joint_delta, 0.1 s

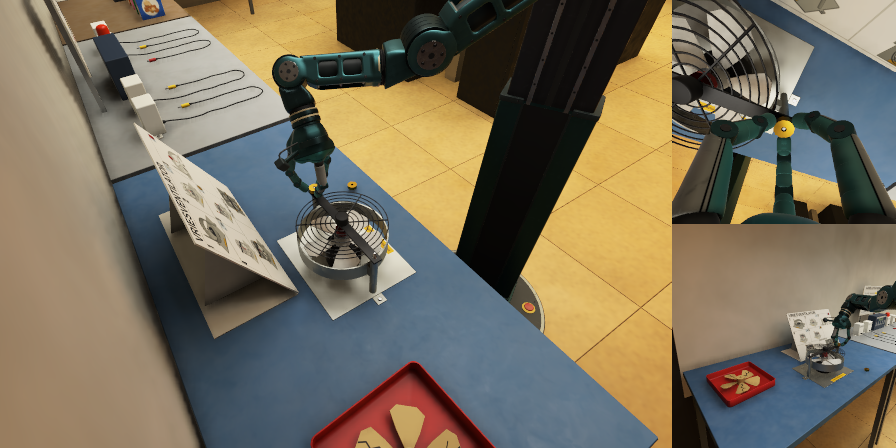R joints 57 47 42 38 -104 70, 414 -386 133, 1 0 -100, -54 -84 0, 23, tips 0 -20 153, 17 10 153, -17 10 153. Torso joints 841. Base. Camera 958 26 717, -58 -38 -72, -52 86 -4

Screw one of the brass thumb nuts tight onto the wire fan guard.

R498504492497501496484t500504500i496497500m502498500 B500500500
